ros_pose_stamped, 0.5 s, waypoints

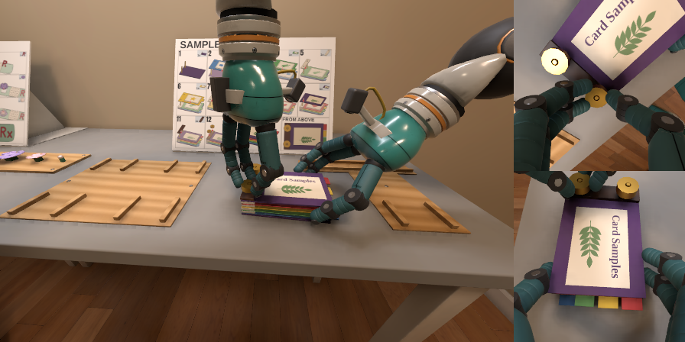R 418 -104 26, 11 67 -73, 99 -9 7, 87, tips 0 -53 146, 12 52 146, -12 50 147. L 406 -7 52, 0 1 -100, -86 -51 -1, 14, tips 0 15 145, 12 -15 146, -12 -17 146. Base. Head -3 30. Camera 198 -5 188, 87 -4 -50, -5 -100 0
right_pose: {position: {x: 0.4179, y: -0.1045, z: 0.0260}, orientation: {x: -0.678, y: -0.638, z: -0.290, w: 0.221}}
right_gripper: {position: 0.0868}
right_thumb: {thumb_x: 0.0000, thumb_y: -0.0530, thumb_z: 0.1457}
right_index: {index_x: 0.0115, index_y: 0.0518, index_z: 0.1465}
right_middle: {middle_x: -0.0115, middle_y: 0.0500, middle_z: 0.1466}
left_pose: {position: {x: 0.4060, y: -0.0071, z: 0.0515}, orientation: {x: -0.869, y: 0.495, z: 0.000, w: 0.004}}
left_gripper: {position: 0.0140}
left_thumb: {thumb_x: 0.0000, thumb_y: 0.0152, thumb_z: 0.1452}
left_index: {index_x: 0.0115, index_y: -0.0152, index_z: 0.1462}
left_middle: {middle_x: -0.0115, middle_y: -0.0167, middle_z: 0.1463}
base: {forward: 0.0000, left: 0.0000, turn_left: 0.000}
head: {pan: -0.052, tilt: 0.522}

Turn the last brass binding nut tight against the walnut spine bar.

right_pose: {position: {x: 0.4178, y: -0.1043, z: 0.0255}, orientation: {x: -0.677, y: -0.639, z: -0.289, w: 0.221}}
right_gripper: {position: 0.0720}
right_thumb: {thumb_x: 0.0000, thumb_y: -0.0479, thumb_z: 0.1460}
right_index: {index_x: 0.0115, index_y: 0.0475, index_z: 0.1468}
right_middle: {middle_x: -0.0115, middle_y: 0.0456, middle_z: 0.1469}
left_pose: {position: {x: 0.4072, y: -0.0053, z: 0.0512}, orientation: {x: -0.459, y: 0.888, z: 0.003, w: 0.003}}
left_gripper: {position: 0.0000}
left_thumb: {thumb_x: 0.0000, thumb_y: 0.0015, thumb_z: 0.1396}
left_index: {index_x: 0.0115, index_y: -0.0065, index_z: 0.1424}
left_middle: {middle_x: -0.0115, middle_y: -0.0060, middle_z: 0.1428}
base: {forward: 0.0001, left: 0.0001, turn_left: 0.000}
